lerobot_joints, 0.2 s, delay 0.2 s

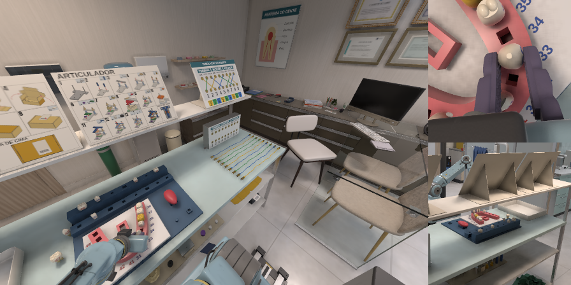R joints -93 55 -64 133 17 15 64, 412 172 75, 50 -47 -73, -69 -72 -1, 20. Torso joints 510. Base. Camera 5 124 697, 61 -57 -56, -68 -73 0
{"j1.pos": -93.1, "j2.pos": 55.0, "j3.pos": -64.3, "j4.pos": 133.3, "j5.pos": 16.8, "j6.pos": 15.3, "j7.pos": 64.4, "grip.pos": 28, "t1.pos": 510.1, "forward.pos": 0.0, "left.pos": 0.0, "turn_left.pos": 0.0}

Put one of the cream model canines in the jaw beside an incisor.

{"j1.pos": -92.3, "j2.pos": 55.8, "j3.pos": -62.9, "j4.pos": 133.3, "j5.pos": 17.8, "j6.pos": 14.2, "j7.pos": 65.0, "grip.pos": 0, "t1.pos": 510.1, "forward.pos": 0.0, "left.pos": 0.1, "turn_left.pos": 0.0}
